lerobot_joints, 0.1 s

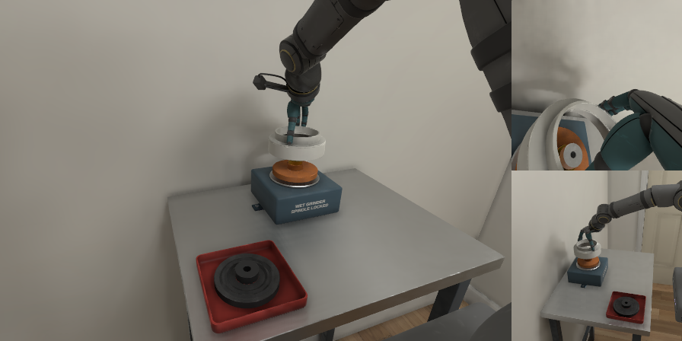R joints -25 27 -31 91 -17 33 55, 598 -46 182, 8 2 -100, 76 -64 5, 81, tips 12 -18 99, 19 94 102, 4 93 104. Torso joints 579. Base. Camera 25 270 374, 85 -33 -41, -35 -94 2
{"j1.pos": -25.1, "j2.pos": 27.1, "j3.pos": -30.5, "j4.pos": 91.0, "j5.pos": -17.5, "j6.pos": 33.0, "j7.pos": 54.6, "grip.pos": 100, "thumb_x.pos": 11.9, "thumb_y.pos": -18.0, "thumb_z.pos": 99.4, "index_x.pos": 18.8, "index_y.pos": 94.1, "index_z.pos": 102.2, "middle_x.pos": 3.9, "middle_y.pos": 92.9, "middle_z.pos": 104.2, "t1.pos": 578.9, "forward.pos": 0.0, "left.pos": 0.0, "turn_left.pos": 0.0}

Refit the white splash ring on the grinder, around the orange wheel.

{"j1.pos": -26.2, "j2.pos": 30.2, "j3.pos": -31.6, "j4.pos": 94.0, "j5.pos": -18.4, "j6.pos": 27.5, "j7.pos": 57.9, "grip.pos": 100, "thumb_x.pos": 12.9, "thumb_y.pos": -4.0, "thumb_z.pos": 103.4, "index_x.pos": 17.2, "index_y.pos": 80.6, "index_z.pos": 106.8, "middle_x.pos": 4.5, "middle_y.pos": 85.2, "middle_z.pos": 105.3, "t1.pos": 578.9, "forward.pos": 0.0, "left.pos": 0.1, "turn_left.pos": 0.0}
